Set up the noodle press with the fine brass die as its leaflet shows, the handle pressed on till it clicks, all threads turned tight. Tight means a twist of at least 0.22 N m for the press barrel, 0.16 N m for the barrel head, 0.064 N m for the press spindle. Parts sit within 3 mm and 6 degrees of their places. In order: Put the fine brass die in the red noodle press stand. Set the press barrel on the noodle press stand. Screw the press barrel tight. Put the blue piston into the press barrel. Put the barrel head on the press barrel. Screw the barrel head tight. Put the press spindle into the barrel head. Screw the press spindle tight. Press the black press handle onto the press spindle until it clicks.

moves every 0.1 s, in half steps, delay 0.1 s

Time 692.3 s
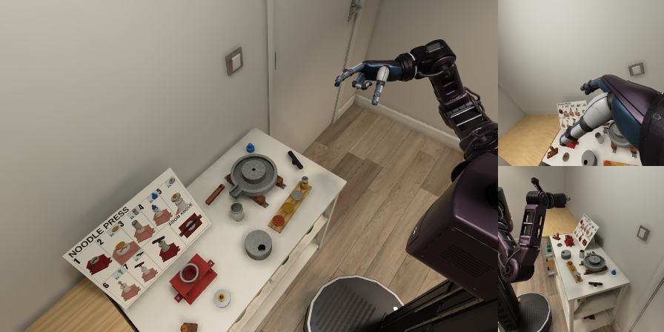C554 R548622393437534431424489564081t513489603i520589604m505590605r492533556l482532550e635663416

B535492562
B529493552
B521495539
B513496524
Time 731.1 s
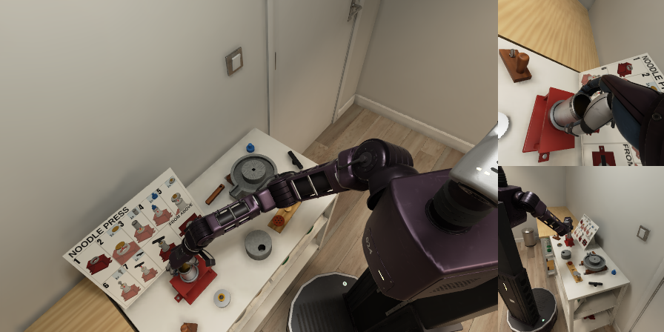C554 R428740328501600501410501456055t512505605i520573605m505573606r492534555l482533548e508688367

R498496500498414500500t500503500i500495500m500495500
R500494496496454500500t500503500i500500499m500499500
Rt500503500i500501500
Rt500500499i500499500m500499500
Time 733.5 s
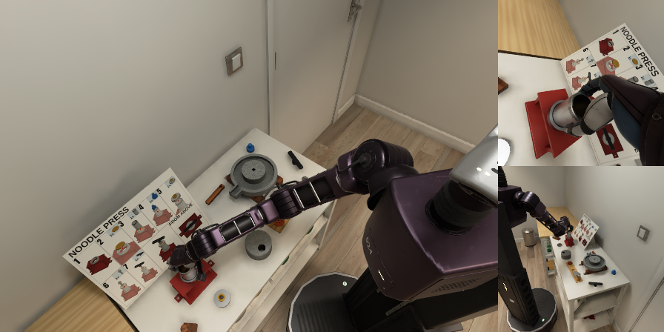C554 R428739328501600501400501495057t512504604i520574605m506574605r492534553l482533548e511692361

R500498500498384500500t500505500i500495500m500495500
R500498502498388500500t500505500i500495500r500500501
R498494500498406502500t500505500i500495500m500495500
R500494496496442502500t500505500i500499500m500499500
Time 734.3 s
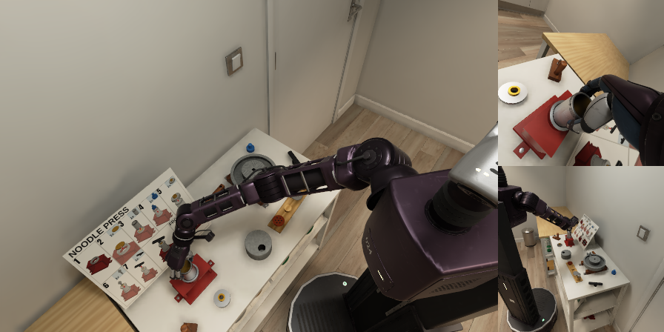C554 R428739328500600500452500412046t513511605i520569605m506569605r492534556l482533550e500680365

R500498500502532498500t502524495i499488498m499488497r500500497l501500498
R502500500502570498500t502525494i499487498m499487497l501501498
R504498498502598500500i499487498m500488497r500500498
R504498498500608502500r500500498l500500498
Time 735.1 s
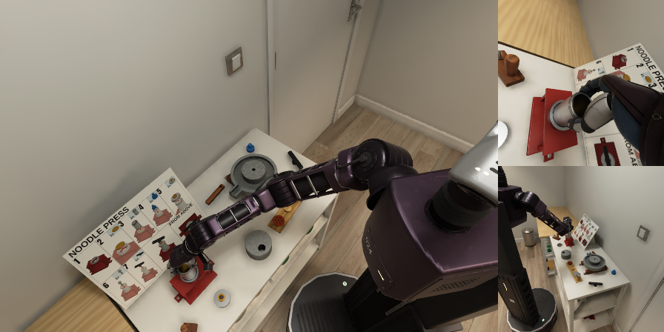C554 R428740328501600500401501487042t512513604i521567605m506567605r492534550l482534545e509690365

R500498498502616500500t501515497i499492499m500493498l500500499
R500498498502590500500t500503500i500499500m500499500r500500501l500500501
R502498498502554500500t500499500i500502500m500502500
R502498498502512500500t501497500i500505500m500504500
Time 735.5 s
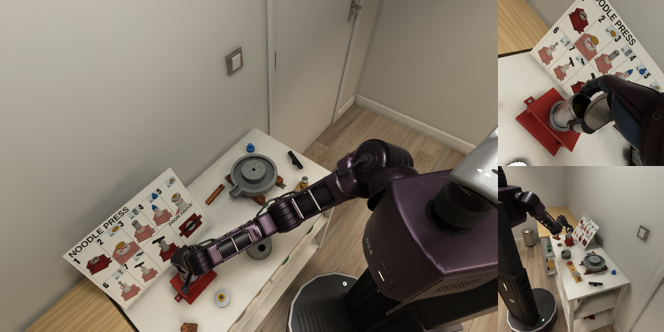C554 R428740328500600499418500557043t511511604i521566605m506566605r492534549l482534544e508692347

R504498500502468498500t502493500i500509500m500508500r500500501l500500501
R502500500500424498500i500505500m500506500r500500502l501499502
R504500500500396498500t501496500m500503500l501499503e516504596
R504500498500382500500t501500500i499500500r500500502l500499503
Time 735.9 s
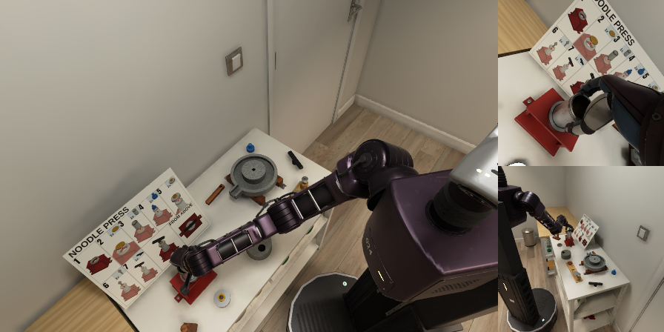C554 R428739328500600500411500545057t512504604i521574605m506573605r492534551l482534546e509693350

R504500498500380500500t500501500r500500502l500500502
R502498498498380500500
R500498498498386498500t500506500i500495500m500495500r500500503l500500501
R500498500498390498500r500500502l500500501
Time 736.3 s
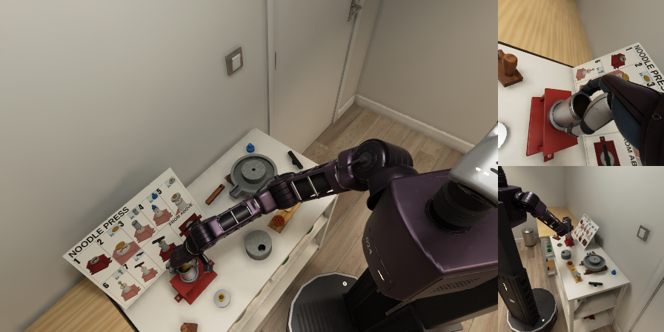C554 R428740328500600501405501470057t513504604i520574605m506574605r492534554l482533549e509689367

R500498500498398500500t500505500i500495500m500495500
R500494500496430502500t500505500i500495500m500495500
R502494496496466502500t500504500i500499500m500495500
Rt499500500m499500500
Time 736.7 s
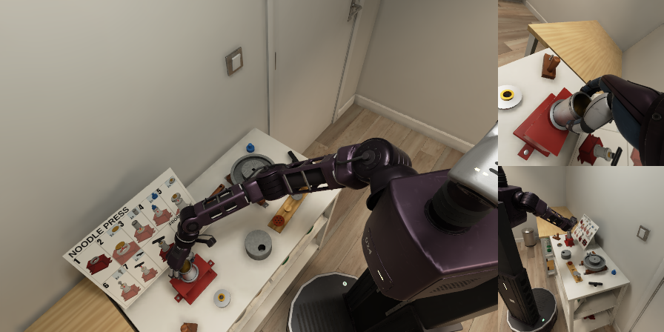C554 R428740328500600501442501419046t513510604i520569605m506568605r492533555l482533550e501680368

R504498498t500508499i500496499m500497499r500500499
Rt501517497i499491499m500493498r500500498l500500498
Rt502524495i499487499m500488497r500500497l501500498
R502498498500518500500
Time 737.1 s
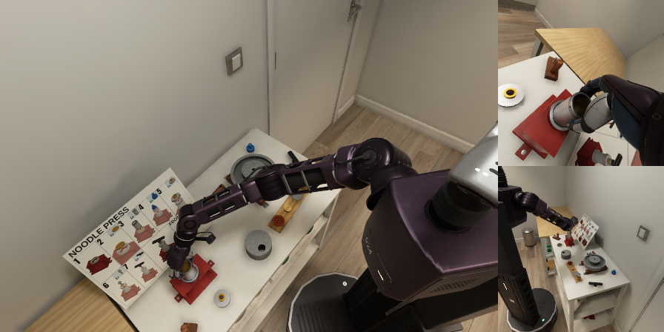C554 R428740328500600500445500417043t513512604i520568605m505567605r492534555l482533549e500680367

R502498498500554498500t502524495i499486498m500487497r500500498l501501498e529522516
R504498498502588498500r500500498
R504498498502608500500r500500498l500500498
R502498498500612502500
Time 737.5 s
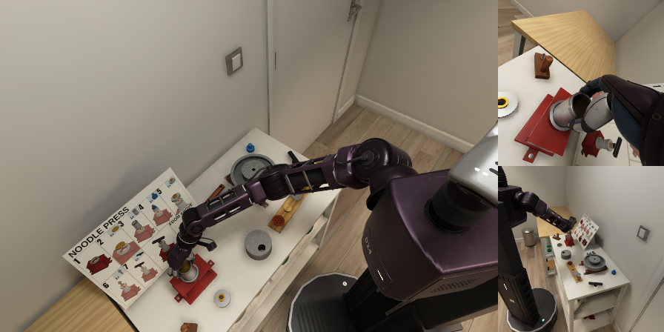C554 R428740328501600500423501437042t512512604i520567605m506566605r492534552l483534547e505684369

R502498498500614502500t504525494r500500498l500500498
R502498498502614502500
R502498498502616500500
R502498498502608500500t502515497i499492499m500493498e485504410
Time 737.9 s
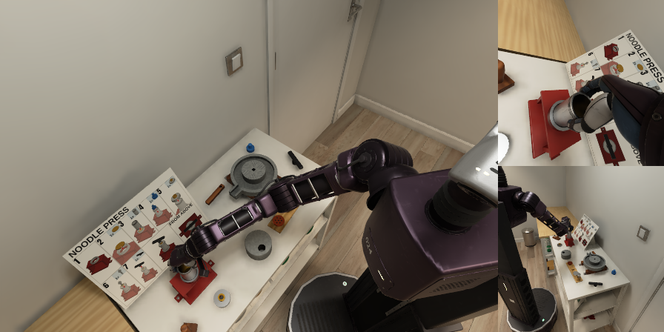C554 R428740328501600499400501505041t512512604i520567605m506566605r492533550l482534545e510691361

R500498498502586500500t500503500i500499500m500499500
R500498498502552500500t500498500i500502500m500502500r500500501l500500501
R502498498502510500500t500497500i500504500m500504500
R502498498502468500500t501493500i500508500m500508500
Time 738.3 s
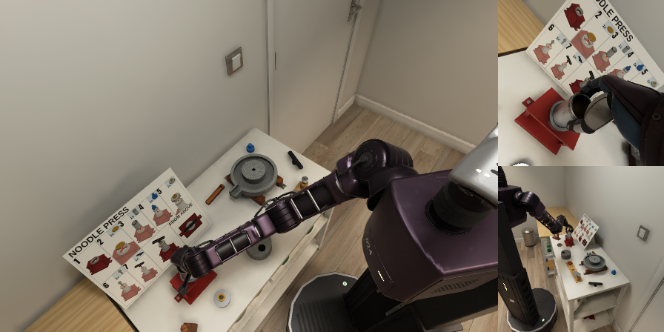C554 R428740328500600499419501559045t511510604i520567605m506567605r492533549l482534545e507691347

R502500500502428500500i500505500m500506500r500500502l500499502
R502500500500404500500t501497500m500503500e513498587
R502498500500390500500l501499502
R504498498498388500500r500500502l500500501
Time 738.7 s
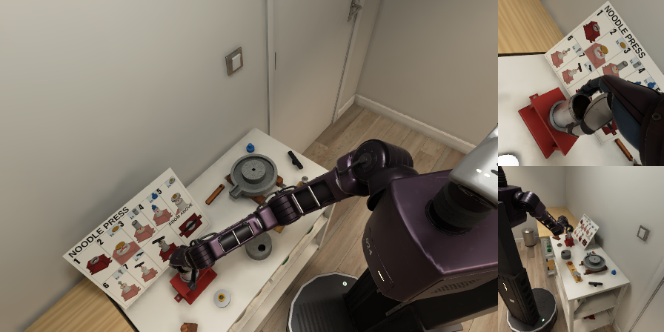C554 R428740328500600501403500525057t512504605i520574605m506574605r492533551l482533547e509692356

R502498498498388500500l500500501
R502498498498390500500r500500502l500500502
R500498500498392500500
R500498500498396500500t500505500i499495500m500495500r499501502l500500502
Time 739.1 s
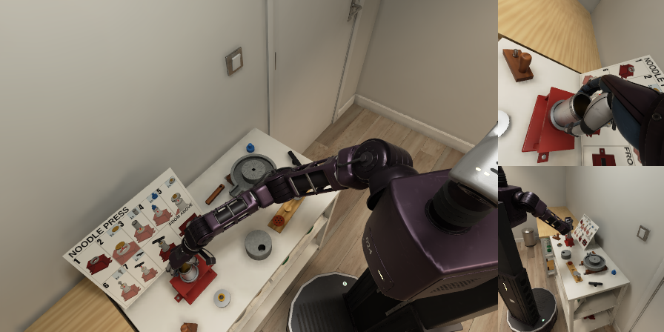C554 R428740328500600501412501453057t513504604i520574605m506574605r492533553l482532548e506685370

R498496500498400500500
R500496498498406500500t500505500i500495500m500495500
R502494496498432500500t500505500i501500500m500495500
Rt500505500i500501500m499500500
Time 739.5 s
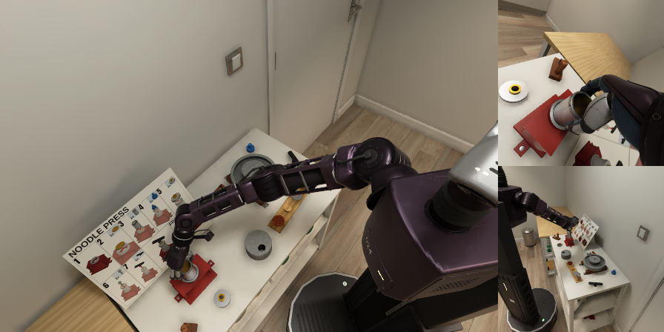C554 R428740328500600500465500406047t513509604i520569605m506569605r491534555l482532550e494675360

R504496498500490502500t500501500i500499500m500499500
Rt500510499i499494500m500495499r500500499l501500499
Rt501519497i499489499m500490498r500500497l501500498
Rt501524495i499488498m500488497
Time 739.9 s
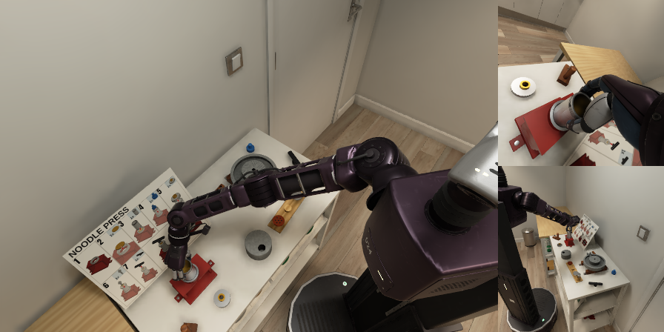C554 R428740328500600499474499404044t513512604i520568606m505568605r491534555l482533550e493674359

R500498498502510500500t502523495l501500498
R500500500502540500500t502525494i499487498m500487497r500500498l501500498
R502500500502568500500r500500498
R504498498500588500500r500500498l500500498e557544559
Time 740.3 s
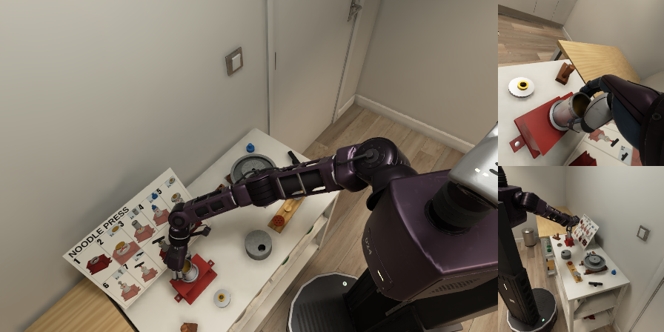C554 R428740328500600501465501406042t513512604i520567605m506566605r491534552l483533548e495676362

R504500498498596500500m499487497r500500498l500500498
R502498498498604502500e549548510
R502498498500608502500r500501498l500501498
R502498498500610500500
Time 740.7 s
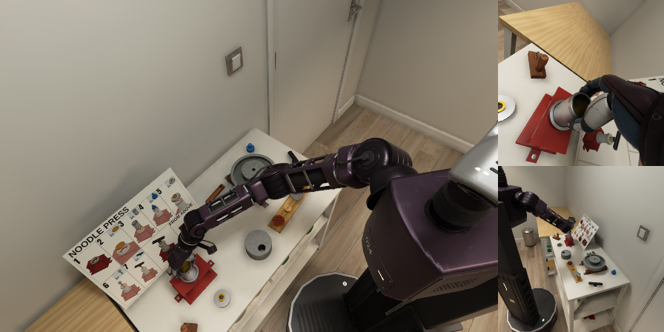C554 R428740328501600500417501444041t512513604i520567605m505567605r492534550l482533545e505684370

R500498498500612500500
R500498498500612500500r500501498l500501499
R500500498502610500500t503524495i499488498m500488497e493514411
R502498498502596500500t501512499i499495500m500494499r500500499
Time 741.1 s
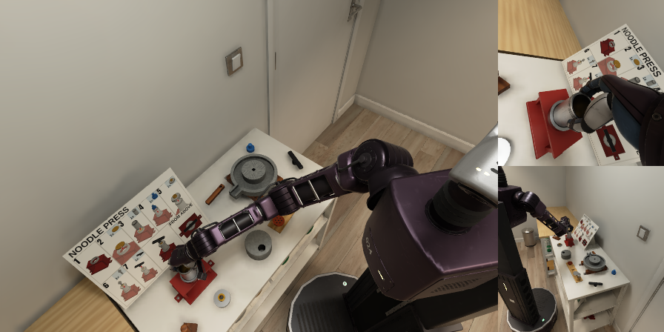C554 R428740328500600499401501513041t512512604i520566605m505566605r492535548l482534544e510692359

R502498498502576500500t500501500i500501500m500501500r500499501l500499501e477488438
R502498498502540500500t500498500i500503500m500503500
R502498498502498500500t500497500i500505500m500504500r500500501
R502500500502450500500t501493500i500508500m500508500r500500502l500500501
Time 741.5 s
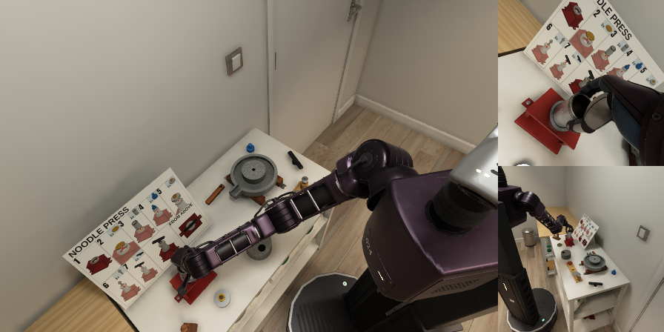C554 R428740328500600499420500560045t512510605i520568605m505568605r492534548l482534544e507691347

R502500500500410498500i500504500m500505500r500499502l501500503
R502500500500384498500t501497500r500499505l501499503
R502498498500376500500
R504500498500376500500t500501500l500499502
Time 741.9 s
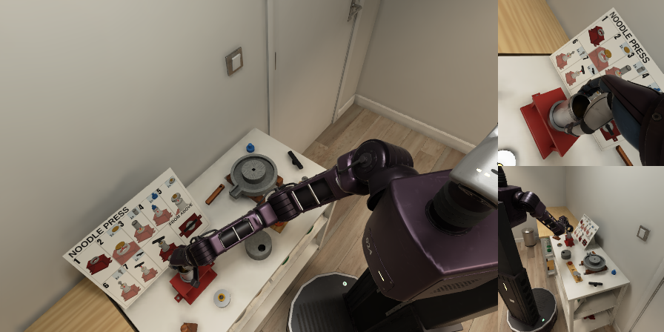C554 R428740328501600500401501516057t513504605i520574605m505574605r492533551l482533547e509692359

R504500498498384500500r500500502
R502498500498388500500t500504500i500495500m500495500r500501502l500501502e457442535
R500496500498396500500t500504500l500501502
R498496502498402500500t500504500i500495500m500495500
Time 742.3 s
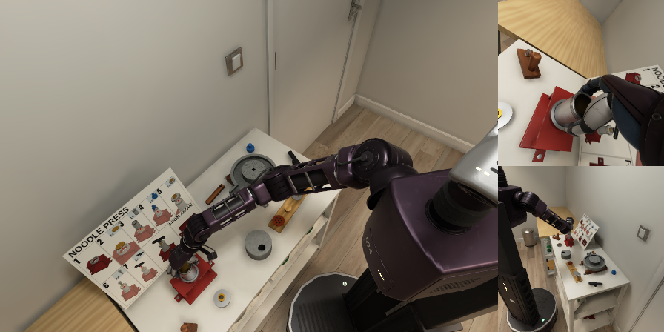C554 R429740328501600501419501441055t513505605i520572605m505573605r492533555l482532549e505683370

R500496496496428500500t500504500i500498500m500495500
Rt500504500i499500500m500499500
Rt500504500m500501500
Rt500503500i500498500m500498500
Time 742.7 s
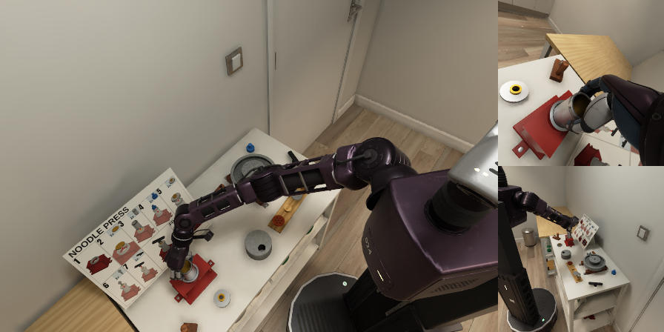C554 R428740328500600500456500410046t513509605i520569605m505568606r492534556l482533550e497677365

R502498500t500512498i500493499m500492498r500500498l500500498
Rt501520496i499488499m500487497
Rt501523495i499488498m500487496r500500497l501500498
R502498498502514500500t501524494i499487498m500486496l501501498
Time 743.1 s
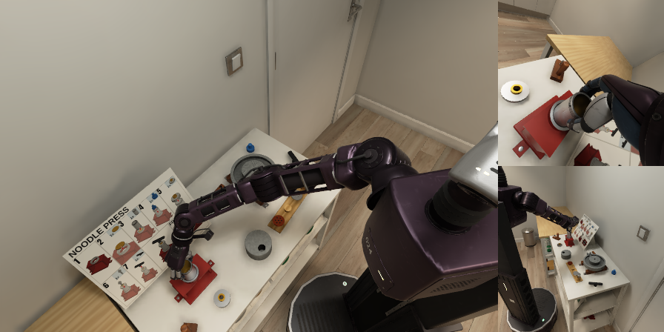C554 R428740328500600500456500410042t513512604i520567605m505567605r492534554l482533548e497677365

R502498498502550500500i499487498m500486497r500500498e531526533
R504498498502584500500r500500498l500500498e549544536
R504498498500602502500t502524495r500500498l500500498
R502498498498606502500
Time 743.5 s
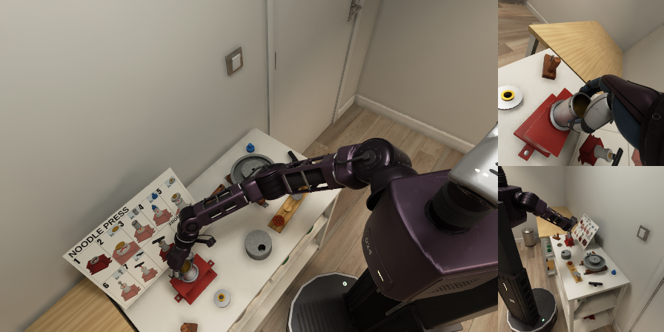C554 R428740328501600501433501426041t512513604i521566605m505567605r492534552l482534547e502681369

R502498498500612502500t504524495r500500498l500500498
R500498498500618500500
R500498498500624500500r500500498l500501498
R502498498502624500500t502522496i498489499m499488497
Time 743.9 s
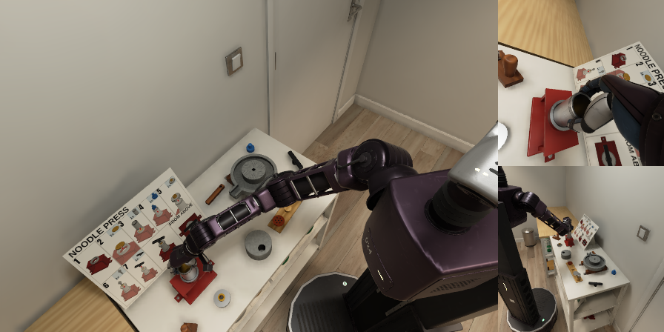C554 R428740328501600500401501489041t513512604i521566605m505566605r492534549l482534544e509690365

R502498498502606500500t501511499i499495500m500495499l501500500
R502498498502580500500t499500500i500501500m500501500r500500501l500499501
R502498498502536500500t500498500i501503500m501503500
R504498498502494500500t500497500i500505500m500505500
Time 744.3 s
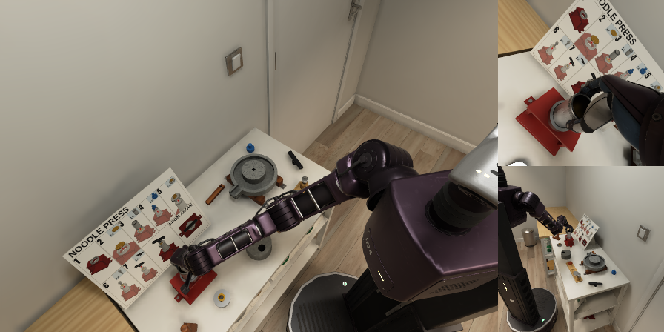C554 R428740328500600499417500556043t512510605i520566605m505566606r492534548l482534544e508692348

R502498498502448500500t501493500i500508500m500508500r500500502l500500501
R502500500500414498500t501495500i499505500m500505500r500500503l500500503
R502500500500394498500t500498500
R504500498500388500500e500478592
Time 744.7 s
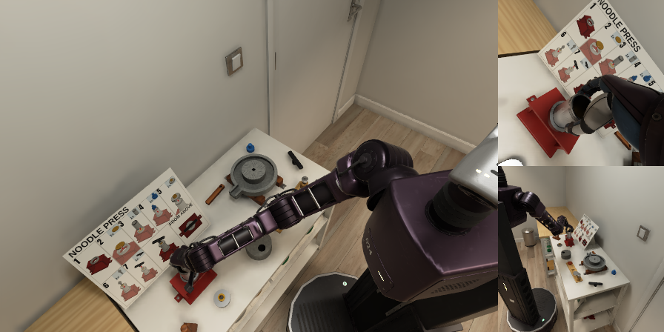C554 R428740328500600500406500535057t513504605i521574605m505574606r492534551l482534545e509693353

R504498496500386500500r500500502l500500501
R502498498498386500500l500500501
R500498500498388500500r500500503l501499503
R500498502498390500500i500499500m500499500
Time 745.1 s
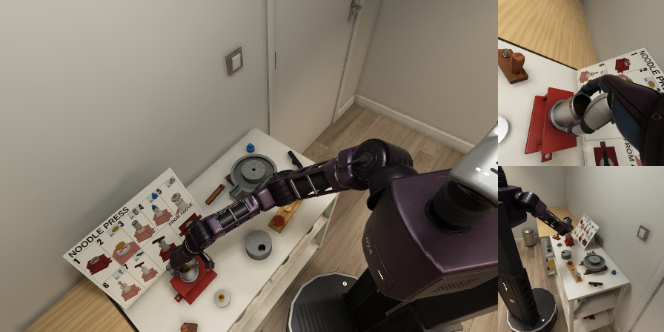C554 R428740328501600501408501462057t513505605i520574605m505574606r492534553l482534547e507687368

R500496500498398500500t500504500i500496500m500495500
R500496498498408500500
R500496496498418500500i500495500m500495500
R502496496498442500500t500504500i500495500m500500499
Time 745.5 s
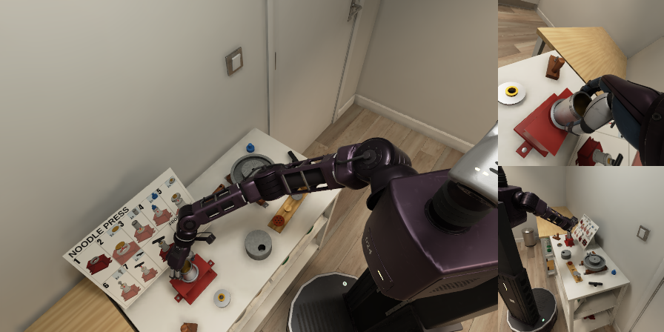C554 R428740328500600501452501412051t513507605i520571605m505570606r492534555l483533550e499679366

R504496496498470500500i500501500
R504496498t500504500i500502500m500501500
Rt500501500i500499500m500499500
Rt501510499i499493500m500494500r500500499l500500499
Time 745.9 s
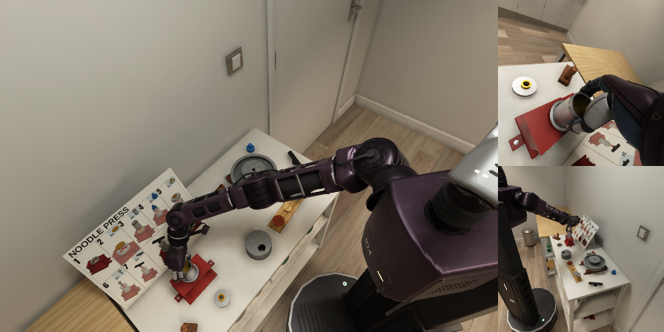C554 R428740328500600499476499403047t513511605i520570606m505570605r492534555l483533550e493673357

Rt501519497i499488499m500490498r500500497l500500498
R500500498502508500500t502529492i499484497m499485496
R500500500502534500500t504539486i498479495m499481494l501500498
R502500500502560500500t504540485r500500498l501500498
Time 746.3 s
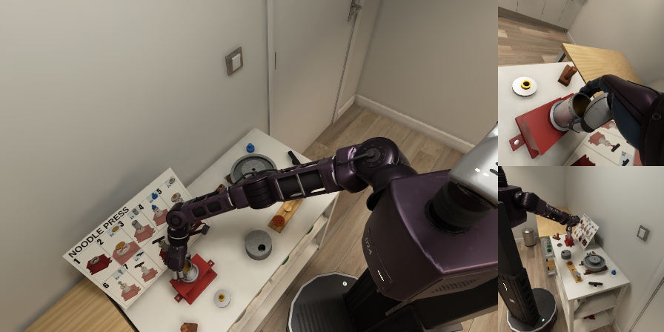C554 R428740328500600500475500403042t513512605i520567605m505567605r492534553l482533548e493673358

R502498500500578502500t504542483i497476494m500479494r499500498
R502500498498588502500r499500498l500500498
R502500498498596502500t503541483m500479493r500500498l500500498e548540528
R502500496498602500500
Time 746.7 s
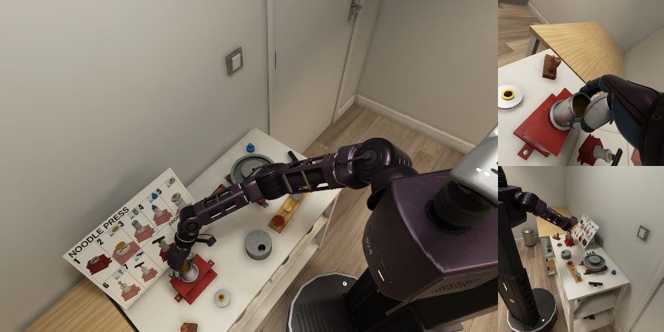C554 R428740328500600501434501425040t513513605i520567605m505566605r492534551l483533546e502681369

R500500498500606500500r500501498l500501498
R500500498500608500500
R500498500500600500500
R500498500502580500500
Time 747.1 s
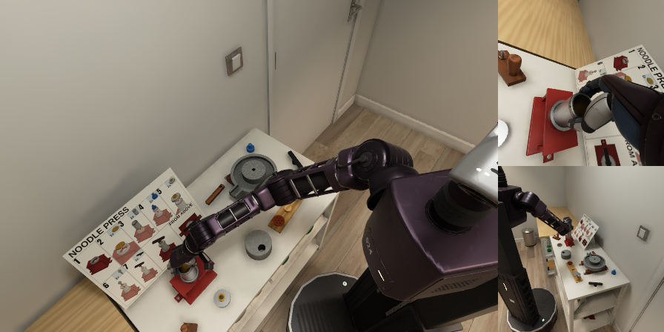C554 R428740328500600500401500483040t511513605i520566605m505566605r492534549l482533544e509689366

R500498502502554500500t509542483r500501499l500501499
R502498502502528500500
Rt515542483i497479494
hold
